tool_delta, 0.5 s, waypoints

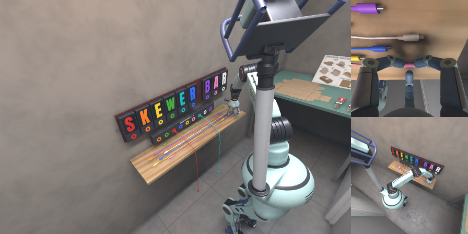R 424 850 1215, 0 100 0, 99 0 14, 23, tips 0 -20 132, 17 9 132, -17 10 132. Base. Camera 1661, -6 56 83, 99 10 0

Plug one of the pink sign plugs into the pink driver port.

R501500512500500500499t500500500i500500500m499500500 B500500500
